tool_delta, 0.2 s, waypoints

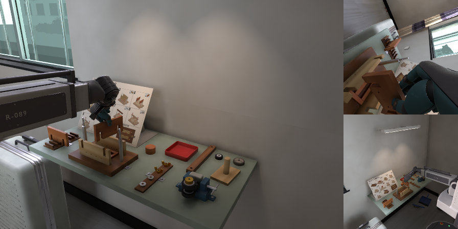R -256 406 944, 28 87 41, -81 -1 58, 7, tips 15 36 122, 24 59 122, 6 58 123, -8 28 65, -17 31 56. Base. Camera 597, 1 36 93, 100 -2 0

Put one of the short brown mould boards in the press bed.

R509487523497500493493t501513495i499495499m499491496r500500498l501500501 B500500500
